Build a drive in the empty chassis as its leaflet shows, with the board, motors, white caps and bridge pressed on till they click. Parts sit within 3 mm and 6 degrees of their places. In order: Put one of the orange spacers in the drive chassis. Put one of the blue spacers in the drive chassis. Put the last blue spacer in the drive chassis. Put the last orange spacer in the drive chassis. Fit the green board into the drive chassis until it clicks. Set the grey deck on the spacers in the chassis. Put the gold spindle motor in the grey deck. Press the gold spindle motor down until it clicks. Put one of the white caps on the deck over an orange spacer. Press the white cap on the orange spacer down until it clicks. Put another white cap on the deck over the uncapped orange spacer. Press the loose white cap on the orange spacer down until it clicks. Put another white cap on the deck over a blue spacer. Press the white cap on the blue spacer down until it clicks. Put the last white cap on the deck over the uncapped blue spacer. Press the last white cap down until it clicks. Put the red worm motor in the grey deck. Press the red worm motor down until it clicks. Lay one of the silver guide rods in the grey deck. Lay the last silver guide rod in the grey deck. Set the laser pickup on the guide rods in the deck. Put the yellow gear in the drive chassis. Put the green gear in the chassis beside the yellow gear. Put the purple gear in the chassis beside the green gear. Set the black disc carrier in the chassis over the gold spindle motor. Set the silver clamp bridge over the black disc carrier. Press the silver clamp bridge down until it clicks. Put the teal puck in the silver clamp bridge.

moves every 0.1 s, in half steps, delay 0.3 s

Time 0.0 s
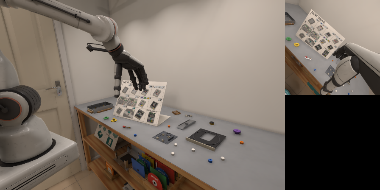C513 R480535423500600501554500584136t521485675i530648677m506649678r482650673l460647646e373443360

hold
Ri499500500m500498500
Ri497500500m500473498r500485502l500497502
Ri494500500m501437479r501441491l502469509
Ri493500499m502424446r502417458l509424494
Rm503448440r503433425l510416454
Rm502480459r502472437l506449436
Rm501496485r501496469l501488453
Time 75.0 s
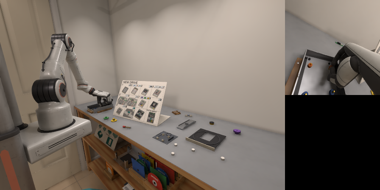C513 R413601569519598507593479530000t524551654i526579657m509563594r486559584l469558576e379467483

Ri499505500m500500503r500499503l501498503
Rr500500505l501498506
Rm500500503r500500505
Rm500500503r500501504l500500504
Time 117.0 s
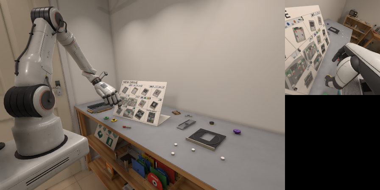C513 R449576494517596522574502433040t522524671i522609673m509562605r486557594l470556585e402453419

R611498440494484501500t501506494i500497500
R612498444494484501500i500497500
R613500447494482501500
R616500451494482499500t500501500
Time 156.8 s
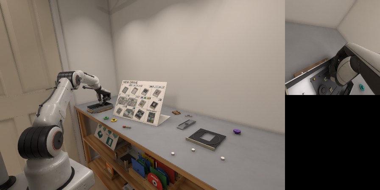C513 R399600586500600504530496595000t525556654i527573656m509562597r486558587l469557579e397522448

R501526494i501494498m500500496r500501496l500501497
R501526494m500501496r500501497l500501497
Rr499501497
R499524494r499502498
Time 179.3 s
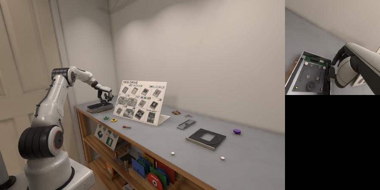C513 R413590566503600501591497541000t524552654i526581656m509560597r486558588l470556578e393514442

R549462397498490500500m500501503l501500503
R552466393498490500500
R554472394498490500500m500502502l501500502
R556476394498490500500l500500501
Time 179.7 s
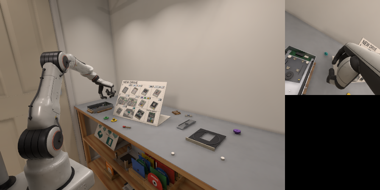C513 R424575545503600502587496549007t525545654i525587657m509560602r486557594l469556582e398495421

R556480392498490500500
R556482392500490500500
R558484394498490500500
R557488396498490500500
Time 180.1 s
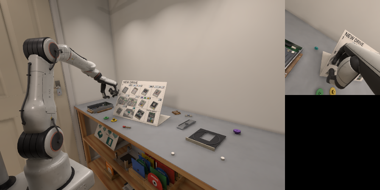C513 R435570522503600503583496556008t525545654i525588657m509562605r486557594l470556584e401485397

R560490395498490500500
R562492393499490498500
R561494397499490498500
R558498403498490500500
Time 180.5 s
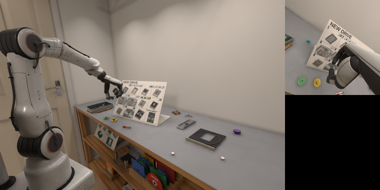C513 R448567500503600503578496562008t525545654i525588657m509562605r486557594l469556584e399482375

R557498409498490500500
R555500416498492500500
R549502423499492498500
R546504429499492498500
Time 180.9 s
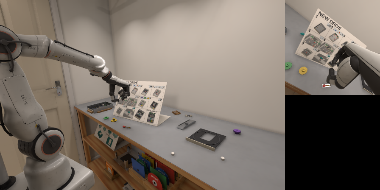C513 R459566481503600504573495568008t525545655i525588657m509562605r486557594l469556584e392483360

R545504431498492500500
R544504434498494500500
R544506434498494500500
R547508433499492498500
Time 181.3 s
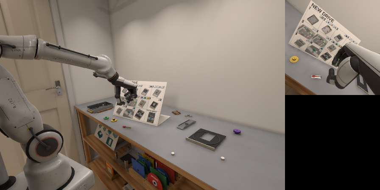C513 R472566462503600505568494573008t525545655i525588657m509562605r486557594l469556584e383485356

R549508431499492498500
R550510430498492500500
R552512426498492500500
R558516421498492500500
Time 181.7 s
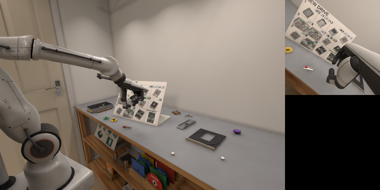C513 R482567448503600506563493577008t525545655i525588657m509562605r486557594l469556584e378485360

R563520416498490500500
R566524411498490500500
R569528409498490500500
R569532407498490500500
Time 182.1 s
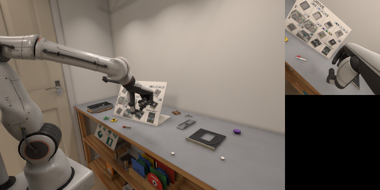C513 R491569434503600506559493580008t525545655i525588657m509562605r486557594l469556584e381484368

R569540409498490500500
R568546413498490500500
R565556417498490500500
R561566424499490498500
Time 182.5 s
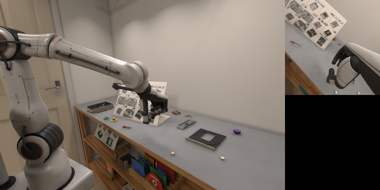C513 R508575413503600507552492585008t525545655i525588657m509562605r486557594l469556584e396482374

R550570438499492498500
R533570456
R518558476498498500500
R506542491
